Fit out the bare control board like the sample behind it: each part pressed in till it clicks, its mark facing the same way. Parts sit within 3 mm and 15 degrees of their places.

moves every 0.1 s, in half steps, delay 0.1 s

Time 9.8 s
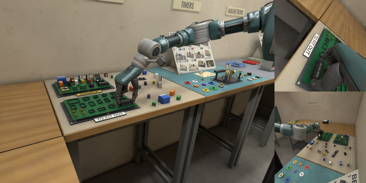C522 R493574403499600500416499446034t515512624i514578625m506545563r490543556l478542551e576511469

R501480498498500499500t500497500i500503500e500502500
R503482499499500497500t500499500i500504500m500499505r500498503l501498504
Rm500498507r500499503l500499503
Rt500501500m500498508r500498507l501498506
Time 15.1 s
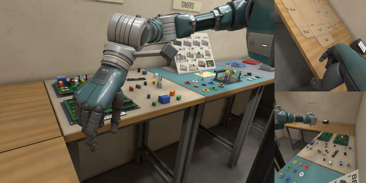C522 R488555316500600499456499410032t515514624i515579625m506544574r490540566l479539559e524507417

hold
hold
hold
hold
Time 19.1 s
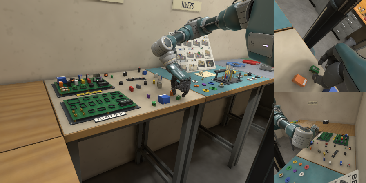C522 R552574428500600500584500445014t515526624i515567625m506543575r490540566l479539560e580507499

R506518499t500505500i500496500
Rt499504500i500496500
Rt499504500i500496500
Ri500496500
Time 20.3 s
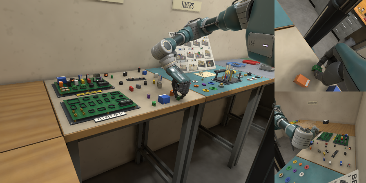C522 R552577429500600499584499445001t515535624i516559625m506544571r490540563l479539557e580508498

R480470484m500500497r500500497
R450448471500504500500m500500497r500500497l500500498
R415430454500508500500
R389436443500512500500m500500497r500501497l500500498e410494458
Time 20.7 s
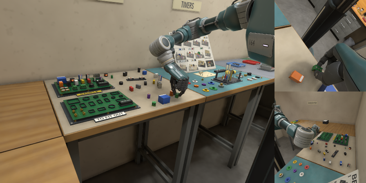C522 R546570425501600499583499444001t515535624i516559625m507544568r491540559l479540554e572508495

R379462439500516500500
R377488438500522500500m500500497l500501499
R379498439500528500500
R379500439500532500500m500501498r499501499l500501499
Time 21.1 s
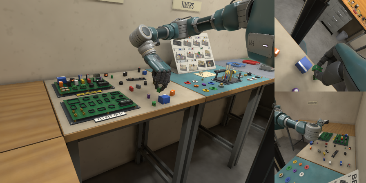C522 R521563413501600499575498434001t515535624i516559625m507544565r491541557l479540552e553509483

R379500439501532503500e431502431
R379500439501530503500e431498424
R378500441501526503500r500502499l500501499e432500412
R378510441499522502500e433502399
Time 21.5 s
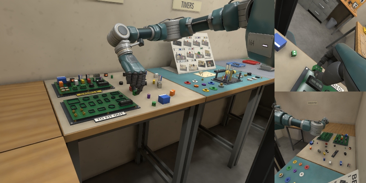C522 R496563401502600499560498420001t515535624i516559625m507545563r490542556l478541551e539510467

R380526442501516503500e434504380
R400538451501510503500e446502384
R432538465e464506403
R465528484501502503500
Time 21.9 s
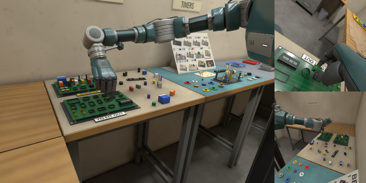C522 R474568390502600498551497414001t515535624i516559625m507545563r490543556l478542550e528510445

R489516495
hold
hold
hold
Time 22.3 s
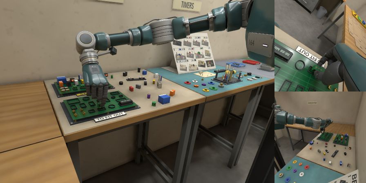C522 R471570389501600498551498414001t515535624i516559625m507545563r490543556l478542550e528510442

R503504499502502501500
R504506501502506501500
R504506501
R503504499
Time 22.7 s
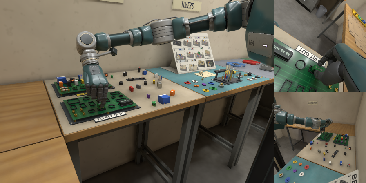C522 R471571389500600499549499413001t515535624i516559625m507545563r490543556l478542550e528511444

R502506497
R502510497
R504510498
R501510498
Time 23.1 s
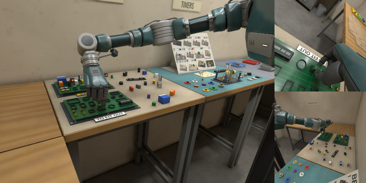C522 R471572389500600499549499413001t515535624i516559625m507545563r490543556l478542550e528512443

hold
hold
hold
R502500497501500498500
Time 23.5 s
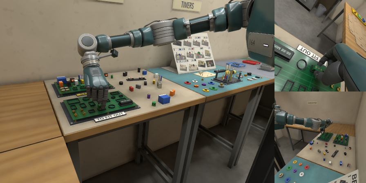C522 R471573389500600498549499413001t515535624i516559625m507545563r490543556l478542550e528512442

R501496496502500497500
R501496496
R502498497501500498500
R504502498
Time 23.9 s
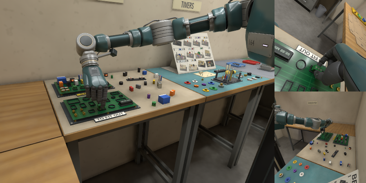C522 R471572389502600499549499413002t515535624i516559625m507545563r490543556l478542550e528511441

R502506497t502514496
R502508497
R502510497
hold
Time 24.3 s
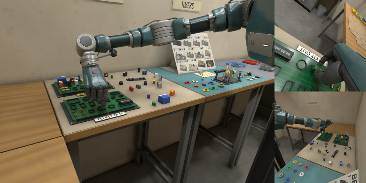C522 R471573389502600499549498413001t516535624i516559625m507545563r490543556l478542550e528512441

hold
R502504497
R502498497
R501494498
R502490497
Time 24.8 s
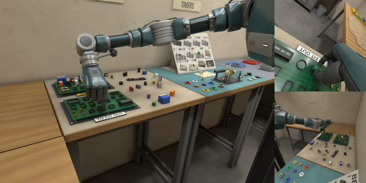C522 R471572389502600499549498413002t516535624i516559625m507545563r490543556l478542550e528511441

hold
R504494498
hold
hold
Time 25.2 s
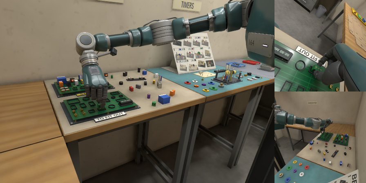C522 R471571389502600499549498413001t516535624i516559625m507545563r490543556l478542550e528511442

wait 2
R503498499501498503500
R503498502
R503498502501498503500
R504502501
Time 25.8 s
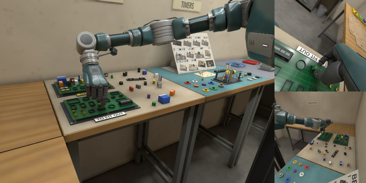C522 R471571389501600500550499413001t516535624i516559625m507545563r490543556l478542550e528511443

R504506498
R504510498
R501510498
R501510498
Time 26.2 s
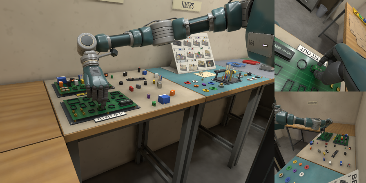C522 R471573389500600500550499413001t516535624i516559625m507545563r490543556l478542550e528512442

hold
hold
R503506499t501518493i502483494l500500501
R503510499t503531485i505471486m500500501r500499501l501499501
R502518501t506541476i509461477
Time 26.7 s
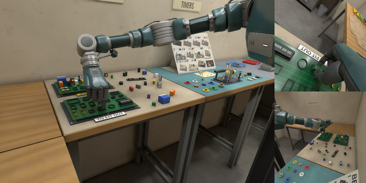C522 R471573389500600499550499413001t515536624i516559625m507545563r490543556l478542551e528512442

R503524502i509460475
R503528502m500500499r500501499
R503532502t506539477l500501500
R503532502
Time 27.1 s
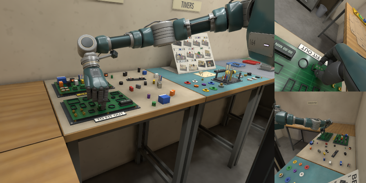C522 R471574390500600499550499413000t515539623i516560625m507545563r490543556l479541551e528513441

hold
hold
R503520499t502521491i504477491
R503510499502500501500t500499500i500499500
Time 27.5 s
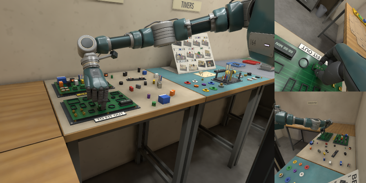C522 R471574390500600498550499413000t515538623i516560625m507545563r490543556l478542551e528513441

R501504498i500501500
R503496499t500499500i500502500
R507476500500500500500t500499500i500501500e499484516
R514456507t500498500i500502500
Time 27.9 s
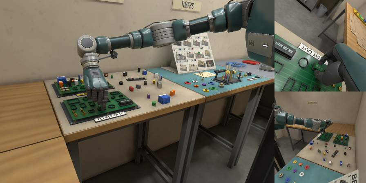C522 R471573390500600499550499413003t515536623i515563625m507545563r490543556l478542551e528512443

R543454529t500490500i500506500m500499504r500498503l500498502
R574468555500498500500r500497504l500499503
R600484578500496500500t500492501i500503500m500500506r500498507l501498505
R611494585500494500500m500500506l500499503e576502619
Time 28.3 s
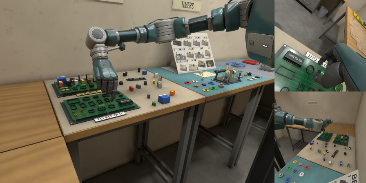C522 R483566400499600499551499414014t515527624i515569625m507544567r490540560l478540554e536510463

R616500586501494498500m499500506r500499503e586498612
R616504586501494498500m499500505r500500502l500500502e588490601
R613516587499494497500m500500502r500500502
R608528583499494497500m500500502r500500502
